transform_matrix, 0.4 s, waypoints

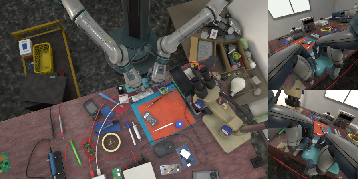R 531 255 11, -19 31 -93, 81 59 3, 21, tips 17 19 107, 16 77 106, 7 32 70, -8 29 64, -17 31 57. L 524 277 23, 24 -37 -90, -91 -41 -7, 0, tips 22 -45 80, 18 -49 119, 6 -36 87, -9 -32 78, -20 -32 71. Camera 860 341 1011, -27 -11 -96, -32 95 -2
right matrix: -0.561 0.806 -0.190 0.531 0.744 0.591 0.311 0.255 0.364 0.033 -0.931 0.011; gripper: 0.021; thumb: 0.017 0.019 0.107; index: 0.016 0.077 0.106; middle: 0.007 0.032 0.070; ring: -0.008 0.029 0.064; little: -0.017 0.031 0.057
left matrix: 0.335 -0.911 0.239 0.524 -0.835 -0.405 -0.372 0.277 0.436 -0.075 -0.897 0.023; gripper: 0.000; thumb: 0.022 -0.045 0.080; index: 0.018 -0.049 0.119; middle: 0.006 -0.036 0.087; ring: -0.009 -0.032 0.078; little: -0.020 -0.032 0.071

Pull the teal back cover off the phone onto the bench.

right matrix: -0.556 0.805 -0.206 0.531 0.745 0.593 0.307 0.255 0.370 0.017 -0.929 0.007; gripper: 0.007; thumb: 0.017 0.034 0.102; index: 0.018 0.062 0.100; ring: -0.008 0.029 0.063; little: -0.016 0.031 0.058
left matrix: 0.335 -0.911 0.239 0.524 -0.835 -0.405 -0.373 0.277 0.436 -0.074 -0.897 0.018
